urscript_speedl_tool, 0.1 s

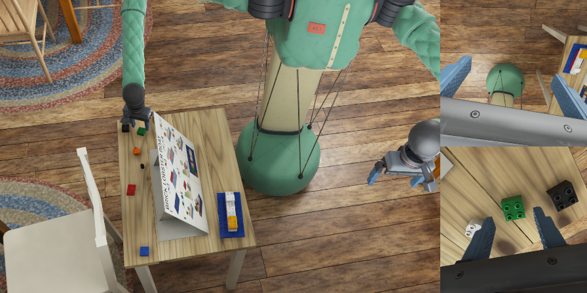R -283 1416 1027, 1 100 0, -97 1 25, 53. L 518 942 518, 0 100 0, -100 0 3, 110. Base. Camera 1467, 4 84 55, 100 -5 0

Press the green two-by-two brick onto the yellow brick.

speedl(in_tool([0.004, -0.007, -0.001, 0.00, 0.00, 0.00]), a=5) # right
rq_move(131) # right
speedl(in_tool([0.000, 0.000, 0.000, 0.00, 0.00, 0.00]), a=5) # left
rq_move(0) # left
set_base([0.000, 0.000, 0.00])
